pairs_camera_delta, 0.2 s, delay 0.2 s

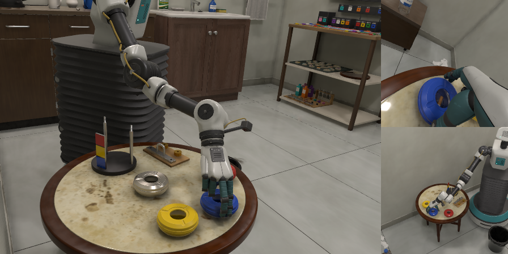R 75 187 860, -6 93 36, 20 36 -91, 96, tips 15 -12 123, 24 106 124, 7 106 126, -10 41 66, -22 39 60. Base. Camera 1030, 6 -92 -38

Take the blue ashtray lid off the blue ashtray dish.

position x=+0 y=+0 z=+0 grip=-17 thumb thumb_x=+0 thumb_y=+12 thumb_z=+1 index index_x=+0 index_y=-13 index_z=+1 middle middle_x=+0 middle_y=-12 middle_z=-1 ring ring_x=+0 ring_y=+0 ring_z=+0 little little_x=+0 little_y=+0 little_z=+0 | base forward=+0 left=+0 turn_left=+0.0
